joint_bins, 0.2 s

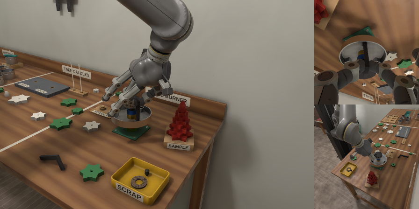R joints -4 34 -46 102 23 90 116, 554 -161 942, 10 43 -89, -91 40 9, 1, tips 0 -13 175, 30 95 176, 0 11 177, -30 95 176. Torso joints 686. Camera 65 -576 1239, 74 52 -43, 59 -80 5

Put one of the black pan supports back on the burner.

128 128 128 128 128 128 128 0 128 113 136 128 128 128 128 152 142 128 128 128 128
